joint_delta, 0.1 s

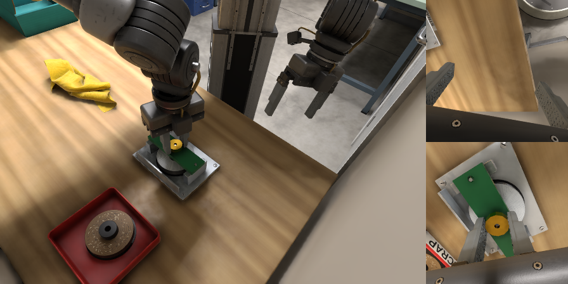R joints 57 30 -97 102 -72 -33 127, 386 -200 70, 0 0 -100, -52 86 0, 29. L joints -12 1 -32 122 8 -95 39, 319 59 117, 18 -24 -95, -26 92 -28, 110. Torso joints 925. Camera 746 -163 514, -64 8 -77, 3 100 8

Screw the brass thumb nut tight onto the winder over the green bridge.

R496500506498497499536489 L500499501499500500499500
